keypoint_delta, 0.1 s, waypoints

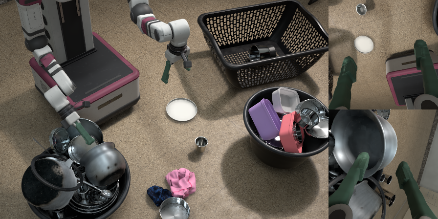R -250 1340 1021, 61 62 -50, 26 -75 -61, 50. L 82 1158 1213, 0 100 0, -77 0 -64, 100. Camera 1662, 2 75 66, 100 -3 0

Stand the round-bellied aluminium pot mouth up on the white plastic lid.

R500500499500501502501502502 L500501500
